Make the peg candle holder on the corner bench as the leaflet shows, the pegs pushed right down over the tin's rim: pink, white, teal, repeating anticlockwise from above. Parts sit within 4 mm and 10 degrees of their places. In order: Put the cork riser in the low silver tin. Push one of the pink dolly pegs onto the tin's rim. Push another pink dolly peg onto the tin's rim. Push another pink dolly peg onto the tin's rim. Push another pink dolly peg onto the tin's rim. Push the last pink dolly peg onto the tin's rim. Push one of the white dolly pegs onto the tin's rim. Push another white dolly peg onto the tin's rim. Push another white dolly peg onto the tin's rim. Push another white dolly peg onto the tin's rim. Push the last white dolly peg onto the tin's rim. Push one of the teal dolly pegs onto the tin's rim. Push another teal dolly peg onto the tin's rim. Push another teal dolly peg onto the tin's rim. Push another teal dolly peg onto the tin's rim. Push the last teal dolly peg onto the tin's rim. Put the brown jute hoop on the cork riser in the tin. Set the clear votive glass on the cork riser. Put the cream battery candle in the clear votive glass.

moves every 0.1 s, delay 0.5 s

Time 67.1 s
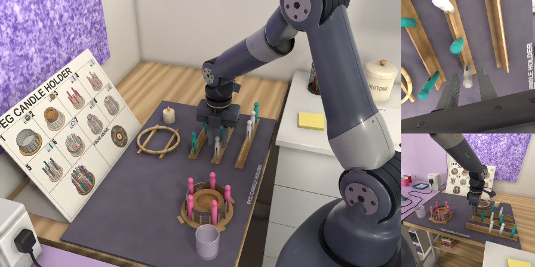C536 R510676472500600500596500470030e550556427

hold
R501498500500500500497
R501492500500500500497
R501484500500501500506
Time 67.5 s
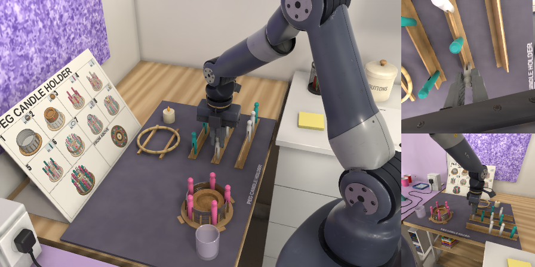C536 R510675472499600500595501470013e551556427

R501473499500503500500
R501465499500505500500
R501462499500510500500
R500464499500515500500
R499471493499517500500
R497479485499518500500
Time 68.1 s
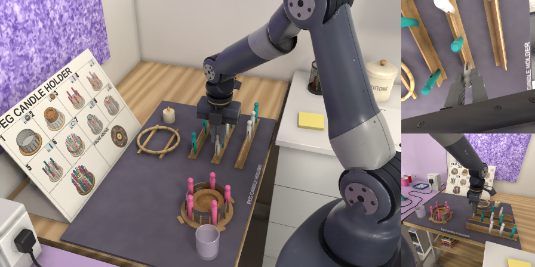C536 R510671472499600500595501469013e553553424

R494488476500518500500
R493496469500517500500
R492500466500517500500
R492500465499518500500
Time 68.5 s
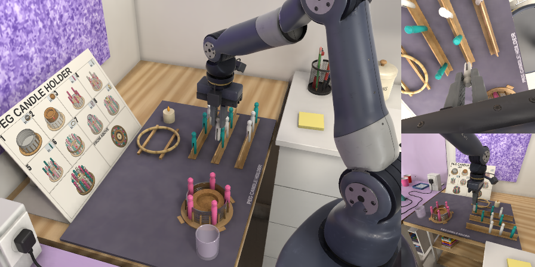C536 R510655472499600500588501453013e558549418

R492500466499518500500
R493499469500518500500
R493500469500518500500
R493500470499518501500
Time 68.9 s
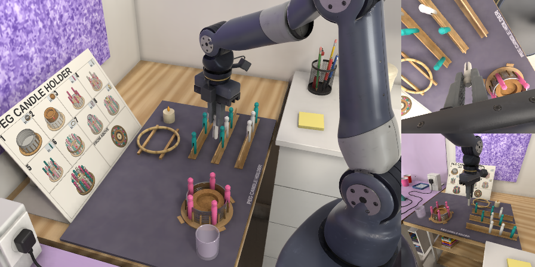C536 R507651461499600500573501432013e560546410

R494504473499517500500
R495508478500517500500
R497516487500517500500
R499521495499516500500
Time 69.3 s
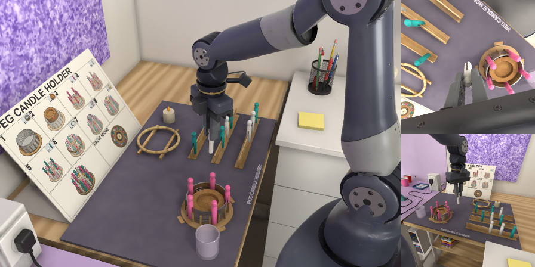C536 R504651446500600501552501414013e562544404

R500520499499512501500
R501513500500508501500
R501506500
hold
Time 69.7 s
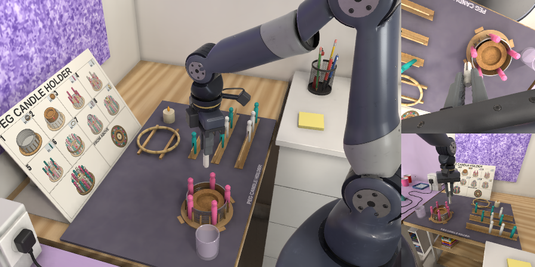C536 R501654435500600501528501404013e560544402

hold
hold
R501502499
R501505499501499500500
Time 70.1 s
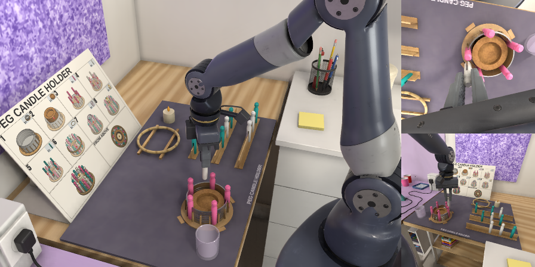C536 R501661434500600500512500401013e557545404

R500507499
R500509500
R501513500
R501516500
R501519500
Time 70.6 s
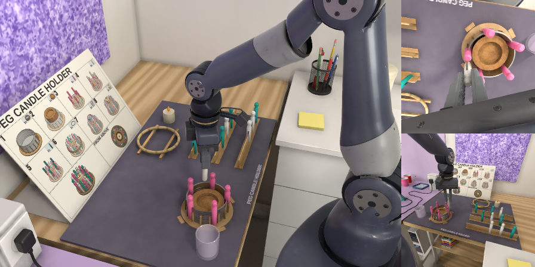C536 R501662434500600500512500401013e556546404

R501520500
R500516500
R500510500
R501504500
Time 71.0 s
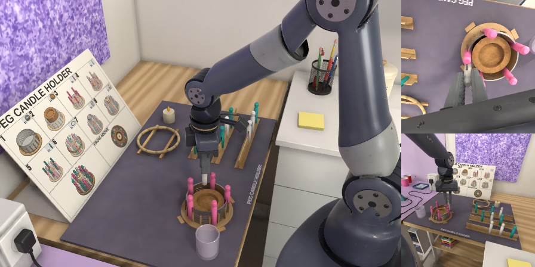C536 R501668434500600501513501401013e553547406

hold
hold
R501502500500500500515
R501502500500500500511
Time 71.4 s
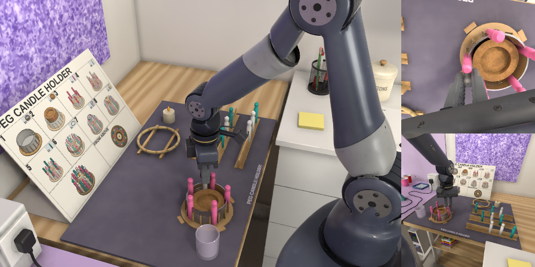C536 R501675434500600501513501401013e549550408

hold
hold
R501495500
R501487500
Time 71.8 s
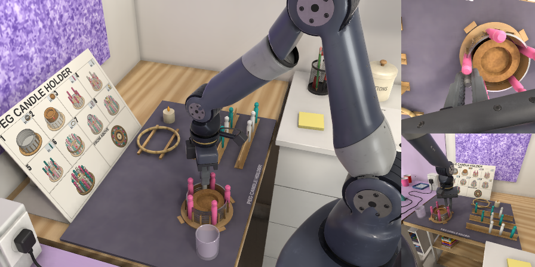C536 R501675434499600501513501401017e549550408

R502478502500497500500
R503470506500492500500
R505474515500488500506
R508486528500484499500
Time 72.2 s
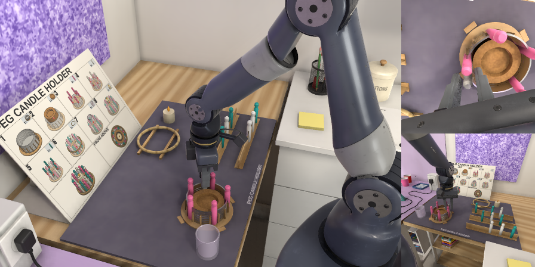C536 R501675434500600501513501401024e549550408

R511496537500482499500
R512500540500481500500
R512500541500481500500
R513500541500481500500
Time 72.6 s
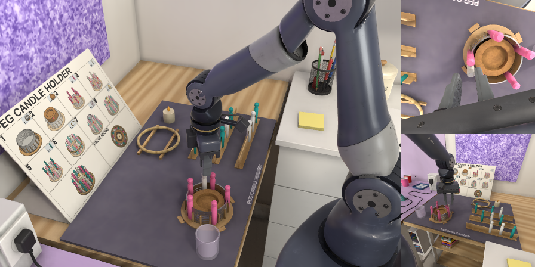C536 R502663439499600501526501404030e556546406

R513500540501481500500
R512501538501481500500
R511501538501481500500
R511502537500481499500
